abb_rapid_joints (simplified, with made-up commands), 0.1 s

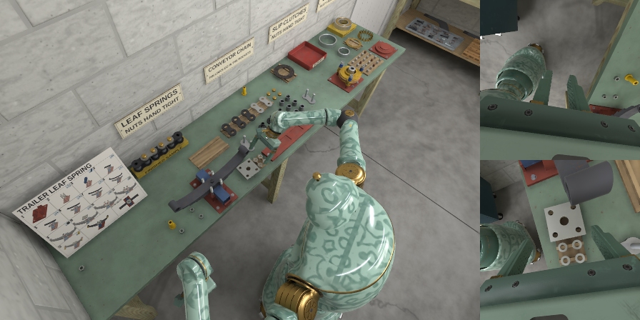R joints 87 76 -81 108 128 -70 -24, 497 -297 110, 20 54 -82, 93 -37 -1, 99. L joints 151 72 -118 125 -109 120 -97, 383 327 245, 0 0 -100, 96 -28 0, 27. Torso joints 247. Base. Camera 198 398 1268, 27 -46 -85, -86 -50 0
T_ROB_R: MoveAbsJ [87.4,75.6,-81.2,107.8,128.2,-70.0,-24.1], v10, fine, tool0;
T_ROB_R: g_MoveTo 99.2;
T_ROB_L: MoveAbsJ [150.5,72.5,-118.1,125.4,-109.0,120.3,-96.8], v10, fine, tool0;
T_ROB_L: g_MoveTo 26.6;
Set_torso [247.2];
Set_base [0.0,0.0,0.0];

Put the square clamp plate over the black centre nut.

T_ROB_R: MoveAbsJ [84.1,74.3,-81.0,104.5,129.4,-65.4,-31.7], v150, fine, tool0;
Set_base [0.1,0.0,0.0];
